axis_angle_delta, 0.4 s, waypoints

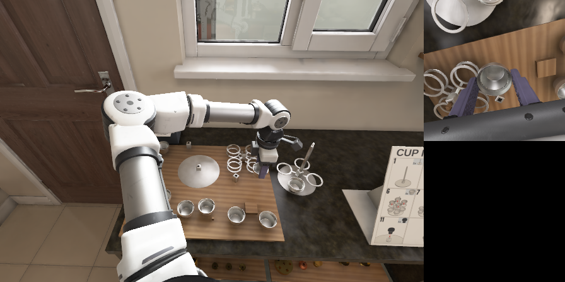R 636 -299 94, 0 0 -100, -96 29 0, 52. Base. Head -15 43. Camera 250 -22 635, 71 -19 -68, -26 -97 0

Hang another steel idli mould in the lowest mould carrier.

position: 4.7 -15.4 5.3; rotation: -0.02 -0.04 1.00 13.6; gripper: 4.4
base: 0.0 0.0 0.0
